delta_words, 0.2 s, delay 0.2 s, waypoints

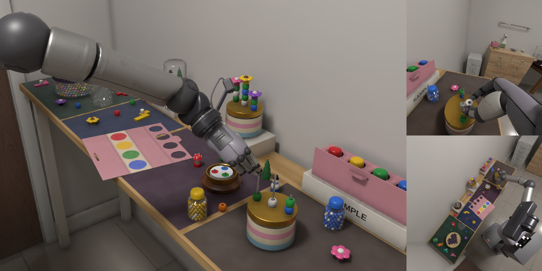R 105 452 716, 58 79 21, 35 0 -94, 5, tips 13 27 104, 13 51 105, 6 38 52, -9 36 47. Base. Camera 609, 0 47 88, 100 -1 0

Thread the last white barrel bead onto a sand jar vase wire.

R right 6 down 10 away 2 tipaway 0 close 5t501514495i502487495m500500500r500500500 B500500500
